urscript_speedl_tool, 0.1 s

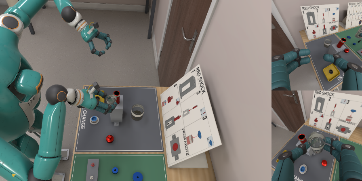R -56 726 509, 72 60 35, 48 -5 -88, 33, tips 0 -25 145, 12 26 147, -12 25 146. L -90 697 789, 74 58 -34, -42 0 -91, 30, tips 0 24 129, 12 -23 130, -12 -23 131. Base. Camera 972, 6 78 62, 100 -7 0

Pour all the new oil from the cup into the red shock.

speedl(in_tool([0.026, -0.137, 0.063, 0.00, -0.15, -0.20]), a=5) # right
rq_move(218) # right
set_thumb([0.000, 0.000, 0.000]) # right
set_index([0.000, 0.000, 0.000]) # right
set_middle([0.000, 0.000, 0.000]) # right
speedl(in_tool([0.000, 0.000, 0.000, 0.00, 0.00, 0.00]), a=5) # left
rq_move(193) # left
set_thumb([0.000, 0.000, 0.000]) # left
set_index([0.000, 0.000, 0.000]) # left
set_middle([0.000, 0.000, 0.000]) # left
set_base([0.000, 0.000, 0.00])
